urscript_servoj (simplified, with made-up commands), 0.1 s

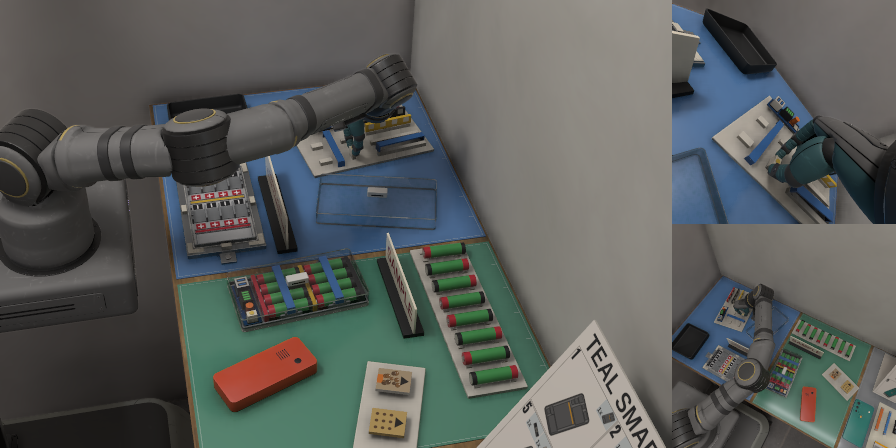R joints -146 -74 -103 66 -35 73 -76, 547 118 30, 1 0 -100, -15 99 0, 3, tips 12 28 104, 13 50 105, 6 37 59. Torso joints 469. Base. Camera 228 -1201 1043, 16 74 -66, 98 -21 1
servoj([-2.5540, -1.2973, -1.7977, 1.1571, -0.6029, 1.2704, -1.3281])
rq_move(247)
set_thumb([0.012, 0.028, 0.104])
set_index([0.013, 0.050, 0.105])
set_middle([0.006, 0.037, 0.059])
set_torso([0.469])
set_base([0.000, 0.000, 0.0000])

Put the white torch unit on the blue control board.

servoj([-2.5561, -1.2801, -1.7862, 1.1481, -0.5947, 1.2894, -1.3190])
rq_move(254)
set_thumb([0.014, 0.037, 0.103])
set_index([0.014, 0.042, 0.104])
set_middle([0.006, 0.037, 0.057])
set_base([0.000, 0.000, -0.0001])
